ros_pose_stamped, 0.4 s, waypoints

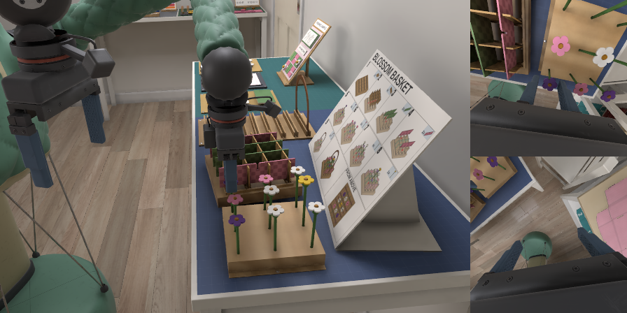R 645 -362 266, 0 0 -100, 0 -100 0, 110. L 794 -133 106, 0 0 -100, 35 -94 0, 38. Camera 985 -756 516, -24 84 -48, 96 26 -3
right_pose: {position: {x: 0.6450, y: -0.3622, z: 0.2664}, orientation: {x: -1.000, y: 0.000, z: 0.001, w: 0.001}}
right_gripper: {position: 0.1100}
left_pose: {position: {x: 0.7942, y: -0.1330, z: 0.1060}, orientation: {x: -0.984, y: -0.177, z: 0.000, w: 0.002}}
left_gripper: {position: 0.0381}

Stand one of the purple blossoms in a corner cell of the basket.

right_pose: {position: {x: 0.6453, y: -0.3622, z: 0.2663}, orientation: {x: -1.000, y: 0.000, z: 0.001, w: 0.001}}
left_pose: {position: {x: 0.7947, y: -0.1338, z: 0.1064}, orientation: {x: -0.984, y: -0.177, z: 0.001, w: 0.002}}
left_gripper: {position: 0.0300}
